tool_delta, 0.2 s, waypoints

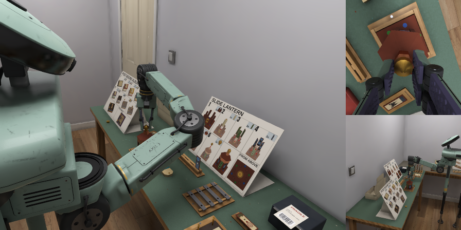R -95 456 936, 0 100 0, -100 0 -10, 24. Base. Camera 1438, 2 39 92, 100 -6 0

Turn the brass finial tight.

R500500500500500501487 B500501500
